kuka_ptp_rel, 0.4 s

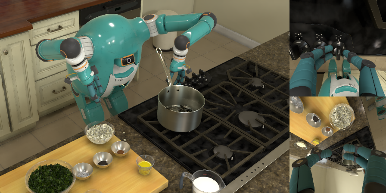R joints 145 91 -97 57 -57 103 38, 529 -464 1185, 25 35 -91, -82 58 0, 26, tips 0 -22 129, 12 21 130, -12 21 131. L joints 124 58 -79 110 -70 85 -11, 436 71 976, -3 -6 -100, 0 -100 6, 25, tips 0 22 146, 12 -20 146, -12 -21 146. Torso joints 405. Camera 1562 -1239 2108, -58 57 -58, 67 74 6

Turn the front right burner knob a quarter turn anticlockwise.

R: GRIP(26.5)
L: GRIP(13.9)
L: SET_thumb({thumb_x 0.0, thumb_y -7.9, thumb_z 0.8})
L: SET_index({index_x 0.0, index_y 5.8, index_z 0.1})
L: SET_middle({middle_x 0.0, middle_y 5.8, middle_z 0.1})
